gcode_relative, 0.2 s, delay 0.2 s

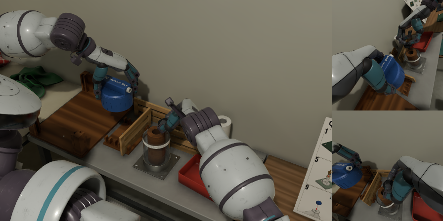R 571 -241 177, 9 70 -70, 99 -13 -1, 5, tips 24 39 133, 27 74 135, 9 55 80. L 596 -59 230, 0 0 -100, -66 75 0, 93, tips 21 -3 154, 30 -119 156, 5 -115 155. Camera -311 -594 983, 73 29 -62, 37 -93 0

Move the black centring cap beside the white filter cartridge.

T1 G91 G1 X12.2 Y-18.2 Z-0.7 A0.3 B0.1 C-8.2 S0.0
T2 G91 G1 X0.0 Y0.0 Z0.0 A0.0 B0.0 C0.0 S78.1
